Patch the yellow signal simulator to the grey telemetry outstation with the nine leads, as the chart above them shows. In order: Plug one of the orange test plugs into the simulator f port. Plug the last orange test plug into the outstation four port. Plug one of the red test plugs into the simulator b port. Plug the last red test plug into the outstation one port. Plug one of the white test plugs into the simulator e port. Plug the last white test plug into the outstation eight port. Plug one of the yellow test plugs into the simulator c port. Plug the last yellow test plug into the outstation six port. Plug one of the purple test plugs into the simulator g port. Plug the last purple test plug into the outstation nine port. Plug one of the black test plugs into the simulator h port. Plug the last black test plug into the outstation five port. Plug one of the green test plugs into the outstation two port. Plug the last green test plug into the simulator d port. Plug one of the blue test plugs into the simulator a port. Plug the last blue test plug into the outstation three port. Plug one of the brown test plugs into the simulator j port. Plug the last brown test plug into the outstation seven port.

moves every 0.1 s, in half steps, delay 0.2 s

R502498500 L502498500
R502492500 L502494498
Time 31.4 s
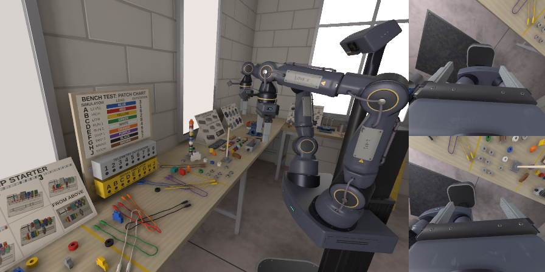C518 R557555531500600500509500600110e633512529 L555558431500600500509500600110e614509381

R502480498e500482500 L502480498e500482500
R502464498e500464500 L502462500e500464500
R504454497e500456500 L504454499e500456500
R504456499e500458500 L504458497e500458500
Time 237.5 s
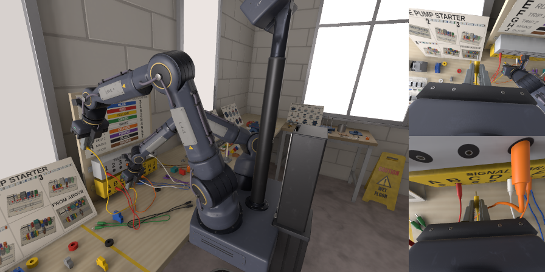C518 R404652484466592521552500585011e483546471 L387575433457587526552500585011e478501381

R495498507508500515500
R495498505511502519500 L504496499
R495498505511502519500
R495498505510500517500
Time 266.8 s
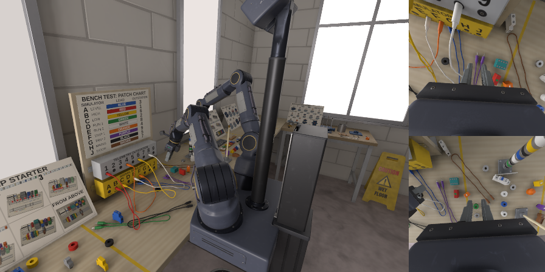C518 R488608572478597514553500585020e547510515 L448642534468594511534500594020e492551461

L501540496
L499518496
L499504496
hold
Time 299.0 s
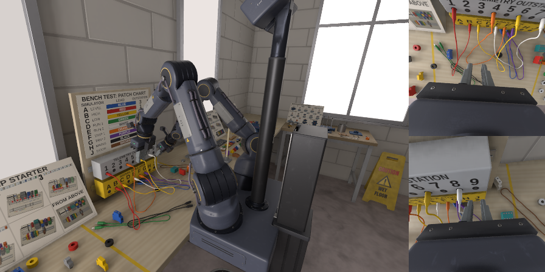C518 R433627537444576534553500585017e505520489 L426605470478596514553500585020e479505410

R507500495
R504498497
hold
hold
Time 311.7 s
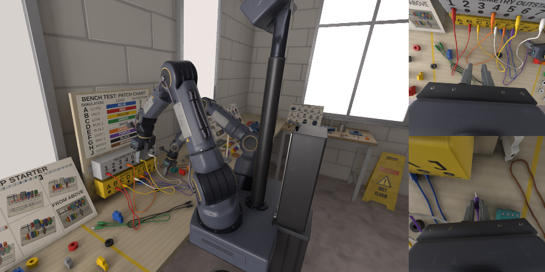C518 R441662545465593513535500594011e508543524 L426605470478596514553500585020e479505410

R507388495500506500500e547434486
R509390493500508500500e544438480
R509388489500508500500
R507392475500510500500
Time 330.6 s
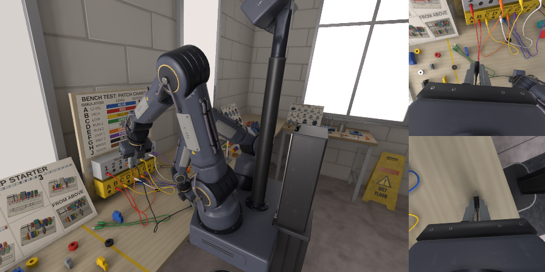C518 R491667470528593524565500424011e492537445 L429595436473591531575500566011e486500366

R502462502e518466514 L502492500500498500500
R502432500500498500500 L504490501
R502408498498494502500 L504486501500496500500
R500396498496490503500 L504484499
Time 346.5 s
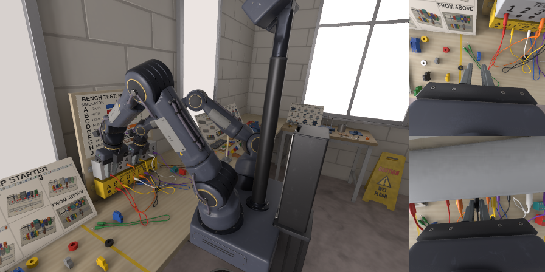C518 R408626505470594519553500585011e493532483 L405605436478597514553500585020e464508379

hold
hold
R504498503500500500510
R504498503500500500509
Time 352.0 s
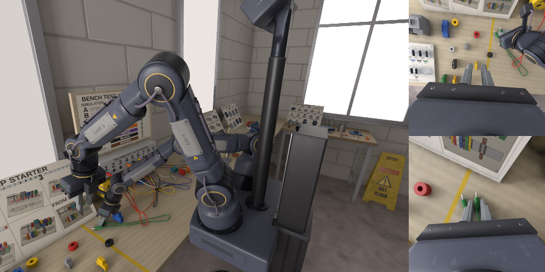C518 R388667435456590501503500600016e479572451 L404607389478597513553500585020e477504361

hold
hold
R502498502
R502484500
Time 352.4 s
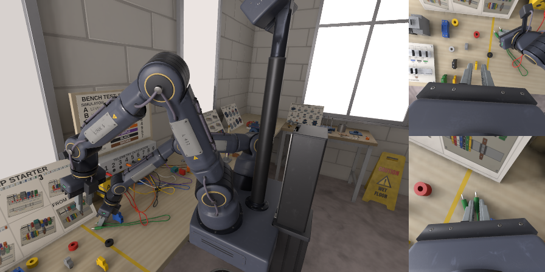C518 R388667435456590502503500600011e479572451 L404607389478597513553500585020e477504361

R501460494
R500432488
R502410486500504500500
R504394487500508500500
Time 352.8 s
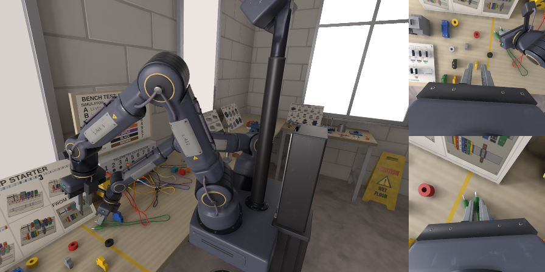C518 R388661434456590502503500600011e480566450 L404607389478597513553500585020e477504361

R509392495500514498500
R514390502500520498500
R517394508500524500500
R518394512500526500500
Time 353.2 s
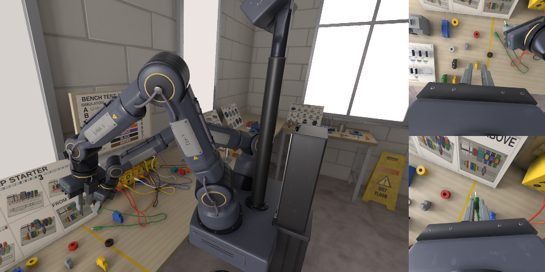C518 R389639432456590505511500599011e484551448 L404607389478597513553500585020e477504361

R518392512500528500500
R522392513500530500500
R528398514500528500500
R546410514500530500500
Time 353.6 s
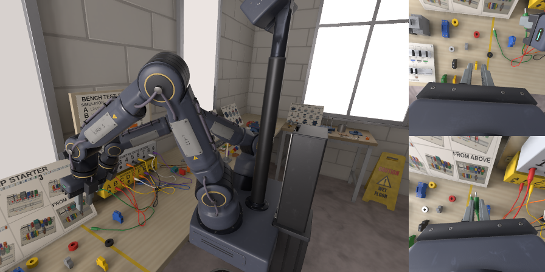C518 R393613434459590515534500594011e491538446 L404607389478597513553500585020e477504361

R575434516500532498500
R595460518499530496500 L499506510
R608482520499528496500 L492518529500498502500
R611498520497526496500 L485534552503496504500
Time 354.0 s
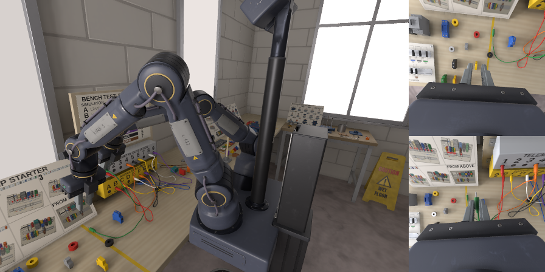C518 R407598438464590523554501584011e502524444 L403608390478597513553500585020e476504361

R611502518497524496500 L479546569503494504500
R611502516497524496500 L474552580503494504500
R609500516500524498500 L474552582503494506500
R611500516498524498500 L476556582503492506500
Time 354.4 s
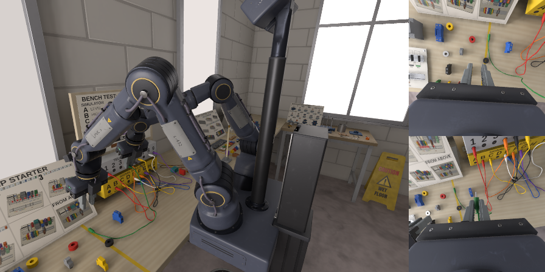C518 R431597442470591528570501572011e518511443 L398618404475596514549500587020e464509368

R611500516497524496500 L476560582503492506500
R603502515497524496500 L477568574503494506500
R586502513500520498500 L481576557503496506500
R568500509500514498500 L489576538
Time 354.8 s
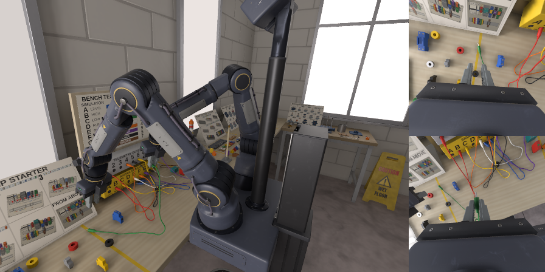C518 R454598445477592531581501558011e534504443 L393632422471595514545500590020e452517384

R549500508500510498500 L496570519
R531500504500506498500 L499558508
R514500502 L503540504
R504498501500502500500 L502522500
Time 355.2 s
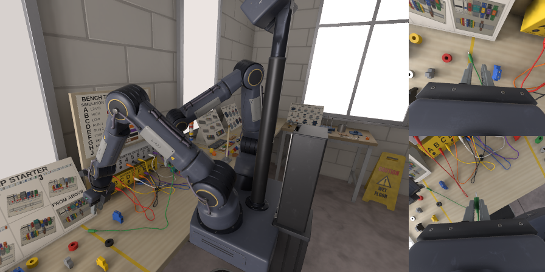C518 R465598446480593532586500551011e541501444 L391646427470594515544500590020e443526395

R502498500 L502508500
hold
hold
hold
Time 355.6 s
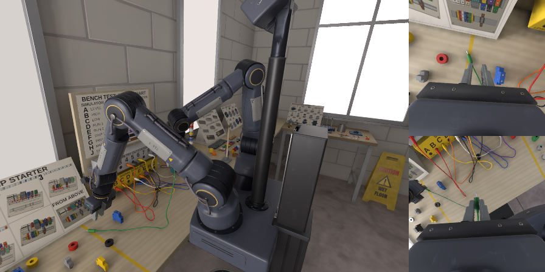C518 R465598446481593533586500550011e541501444 L391651427470594515544500590020e442528396

hold
hold
hold
hold
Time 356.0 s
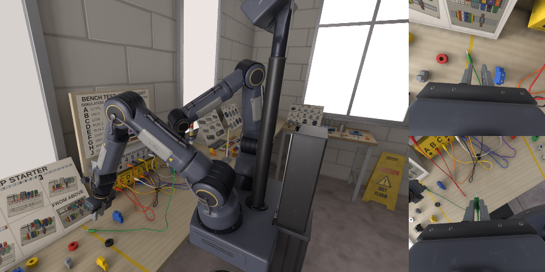C518 R465598446481593533586500550011e541501444 L391651427470594515544500590020e442528396

hold
hold
hold
hold
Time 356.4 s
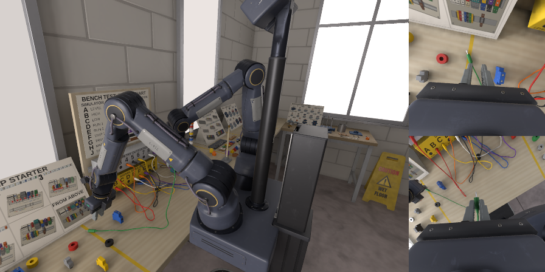C518 R465598446481593533586500550010e541501444 L391651427470594515544500590020e442528396

hold
hold
hold
hold
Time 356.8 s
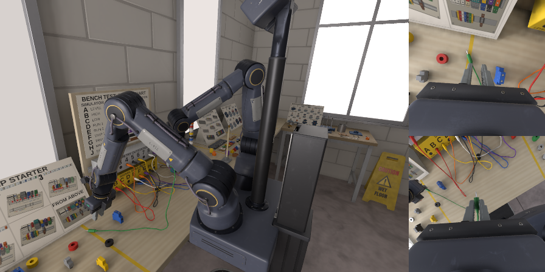C518 R465598446481593533586500550010e541501444 L391651427470594515544500590020e442528396

hold
hold
hold
L499508496505498509512
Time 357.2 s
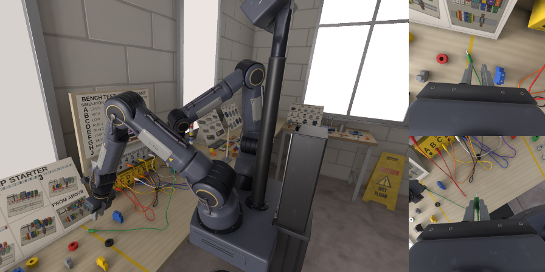C518 R465598446481593533586500550010e541501444 L391651427470594515544500590020e442528396

L499518490509498521500
L498522488511500525500
L497522490514500526500e505526568
L496520486511500525500e501536566
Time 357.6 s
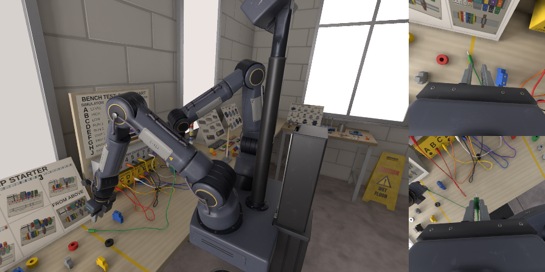C518 R465598446481593533586500550010e541501444 L390654426459589520543500590032e443530404

L496518488511500523500
L497516490511498523500
L495516493509500521500
L492520497506500515500
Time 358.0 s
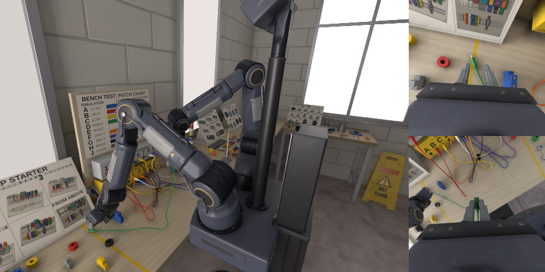C518 R465598446481593533586500550010e541501444 L389659423446580527543499590032e442538415

L486522500503500510500
L485520506503500506500
L487516508
L491514505
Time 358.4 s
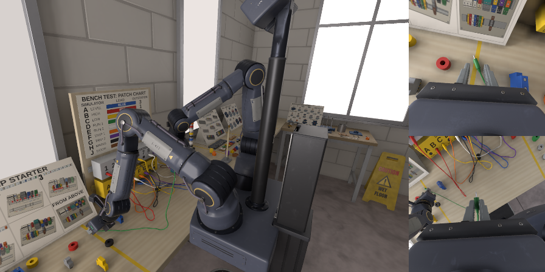C518 R465598446481593533586500550010e541501444 L386663423438573530543500590032e439546418

L493508505
L496504503
L500500502
L502500502500500502500
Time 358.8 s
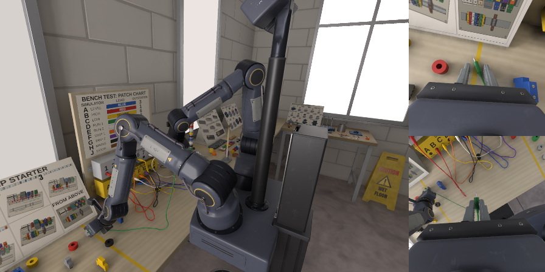C518 R465598446481593533586500550010e541501444 L384666424438572530543500590032e438549418

hold
hold
L502500502500500500468
hold
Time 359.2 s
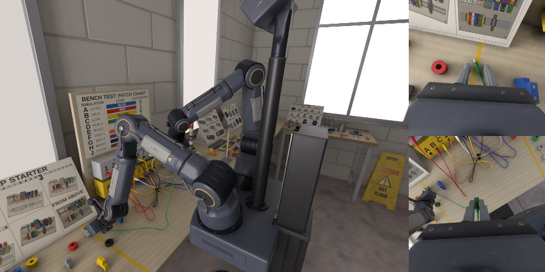C518 R465598446481593533586500550010e541501444 L384666424437571530543500590032e438549419

hold
hold
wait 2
L502500502
hold
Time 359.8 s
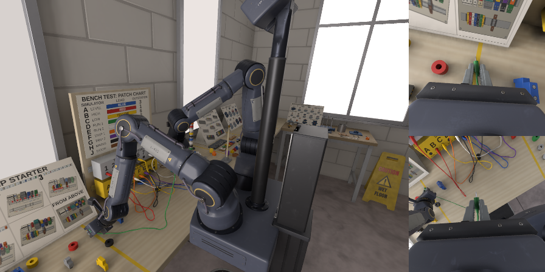C518 R465598446481593533586500550010e541501444 L384666424437571530543500590011e438549419

L502496502
R502494502500498500500 L502474502
R504490501500496500500 L502446502
R504486499500494500500 L504422499e530428482
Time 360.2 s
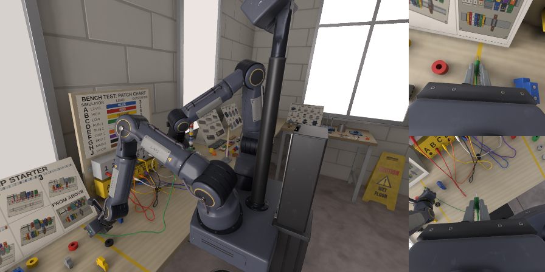C518 R465597447481593533586500551010e541501445 L384664424437572530543500590011e439547418

R504484499500494502500 L506404497e541414471
R502482500498494502500 L506394499e549406457
R502482500500494500500 L508394499500502500500e552410449
R502482500500494500500 L510396497e555416442
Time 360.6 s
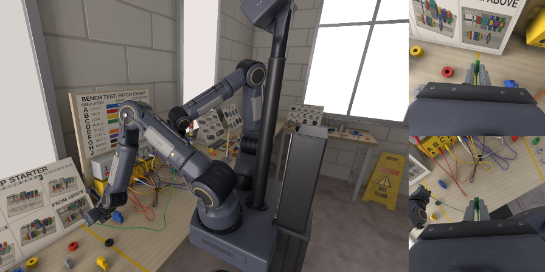C518 R465594446479593531584501555010e543500447 L384645424437572530543500590011e447529412

R502482500500494500500 L511396494e560422436
R504482501500494500500 L512394496500502500500e565430427
R502480502500492500500 L512394498
R502480502500492500500 L512396496500502500500
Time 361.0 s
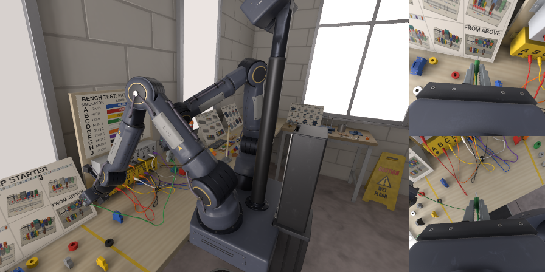C518 R465591446478593530581500558010e545499449 L386622423437572531544500590011e461511397

R504480503500494500500 L512396496
R507476509500494500500 L511398494500502500500
R511466519500494500500 L511392494
R517456536500494502500 L509394491500502500500
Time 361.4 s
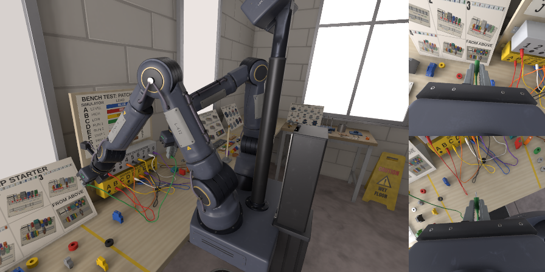C518 R466586447476593529578500563010e547498453 L388599422438572532545500589011e475502377

R521448552502494502500 L509396491
R525440565 L509402493500502500500
R528436575502496500500 L509412495
R529442583502494502500 L517426504500502500500
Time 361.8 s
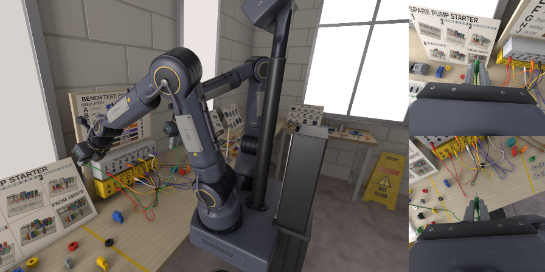C518 R469577455474592529575500566010e555496464 L390579420438572532546500589011e486501363

R530452591503492504500 L526438517
R527464595504492501500 L538454531
R523474598504492501500 L550468544500502500500
R519486600504490503500 L560484555
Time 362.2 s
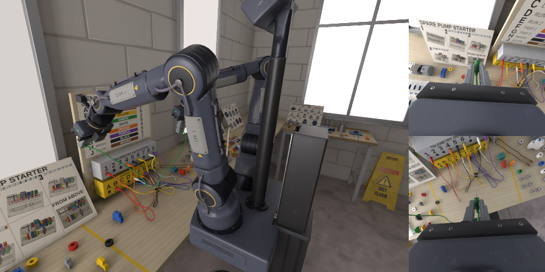C518 R475564477471591528571501570010e566496481 L395563423439572533547500588011e492500359

R517494601504490503500 L567492564500502500500
R515496601504490503500 L570498570500504500500
R515498601503488504500 L570498570
R515498603503488506500 L572500571500502500500
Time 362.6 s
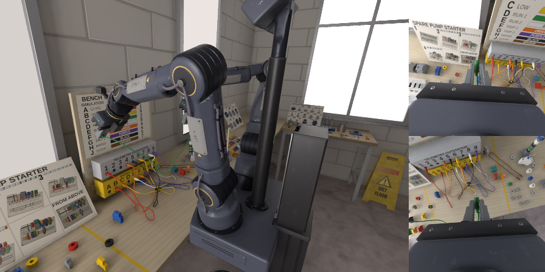C518 R478562497467590528566500575010e575500493 L407561434439572534549500587011e494500358

R515498603505490505500 L572500571500504500500
R515498599504490503500e525516525 L572498569
R514498593504490503500e519512520 L567500566502502500500
R513498583503490504500 L560500559
